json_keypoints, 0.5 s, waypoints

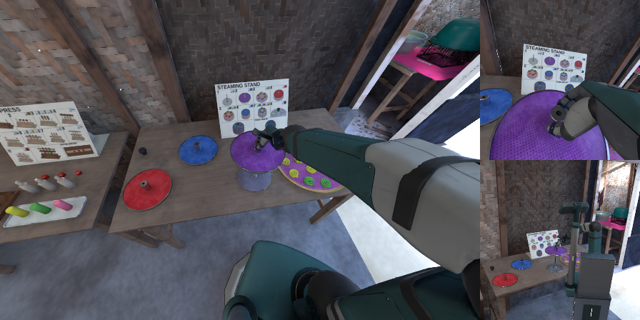R 433 315 241, -3 48 -88, 100 7 0, 24, tips 16 26 124, 21 64 125, 4 67 125. Base. Head 24 53. Camera 8 204 709, 55 25 -80, 41 -91 0
{"arm": {"points": [436.4, 257.9, 346.8, 410.5, 313.4, 241.2, 454.8, 316.5, 241.3], "thumb": [15.5, 26.2, 124.2], "index": [21.4, 64.4, 125.2], "middle": [4.4, 66.6, 125.4]}, "base": [0.0, 0.0, 0.000], "head": [0.422, 0.921]}

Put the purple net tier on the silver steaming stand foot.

{"arm": {"points": [436.5, 257.8, 226.9, 417.8, 313.9, 121.5, 447.4, 316.0, 121.5], "thumb": [15.6, 44.1, 119.2], "index": [20.5, 52.9, 121.4], "middle": [4.8, 59.8, 123.3]}}
